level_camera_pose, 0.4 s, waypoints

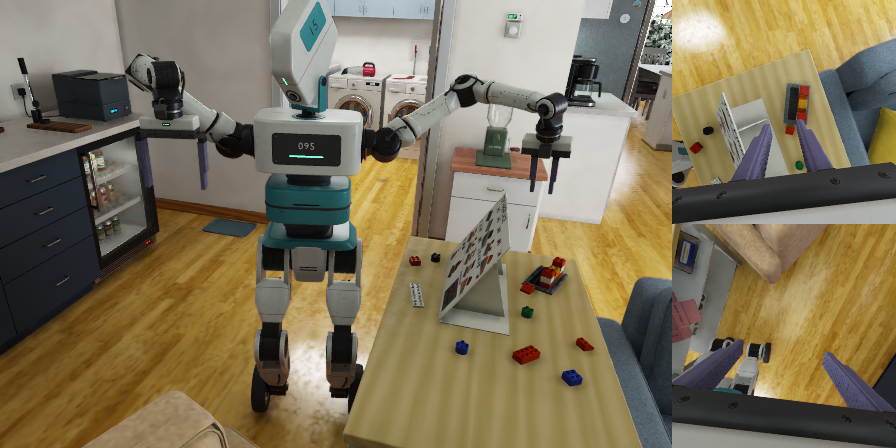R -386 418 1147, 0 100 0, -100 0 3, 128. L 632 486 1374, 16 97 17, 88 -6 -46, 40. Base. Camera 812, 1 41 91, 100 -3 0
R403605537500600500400500503128 L658622593516597517588494454040 B500500500

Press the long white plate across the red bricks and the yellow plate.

L622623583511599513593495465040
